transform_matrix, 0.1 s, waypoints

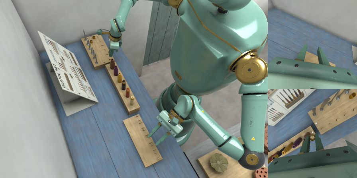R 401 -329 912, 20 -7 -98, -35 -94 -1, 18. L 438 246 964, 78 19 -60, 25 -97 1, 36. Base. Camera 688 425 1814, -28 -45 -85, -89 45 6
right matrix: 0.917 -0.347 0.197 0.401 -0.341 -0.938 -0.067 -0.329 0.208 -0.006 -0.978 0.912; gripper: 0.018
left matrix: 0.579 0.246 0.778 0.438 0.153 -0.969 0.193 0.246 0.801 0.007 -0.598 0.964; gripper: 0.036
base: 0.000 0.000 0.000

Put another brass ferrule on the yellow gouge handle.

right matrix: 0.918 -0.345 0.195 0.399 -0.338 -0.939 -0.068 -0.202 0.206 -0.003 -0.978 0.925; gripper: 0.000
left matrix: 0.579 0.245 0.778 0.438 0.153 -0.969 0.192 0.245 0.801 0.008 -0.598 0.964
base: -0.001 0.000 0.000
